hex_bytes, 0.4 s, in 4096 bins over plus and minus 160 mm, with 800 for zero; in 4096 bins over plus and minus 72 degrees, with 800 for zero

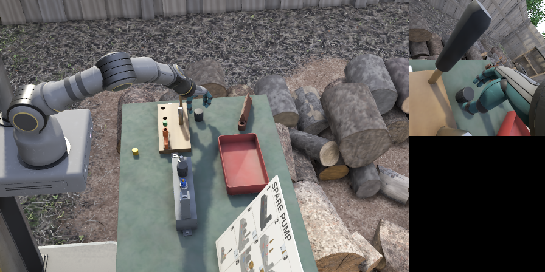R -35 1138 1359, -1 100 0, 82 1 58, 48, tips 13 9 105, 20 70 106, 6 70 106. Base. Camera 1194, -1 68 73, 100 1 0

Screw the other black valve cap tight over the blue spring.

8088048488008008007E97FE84C8008007BE8008007AF7FD800800800
